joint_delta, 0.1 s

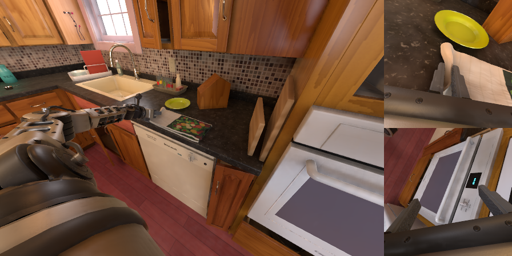R joints 154 87 -115 66 -55 114 -147, 341 -515 1230, 34 62 -71, 42 57 71, 110. L joints 16 79 -33 63 -30 15 -60, 513 652 929, 89 11 -45, 18 -98 13, 14. Torso joints 431. Head 39 36. Camera 107 55 1320, 63 51 -59, 63 -78 0

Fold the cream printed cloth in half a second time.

R499499500500501499501500 L510505483509489497515493 E499500
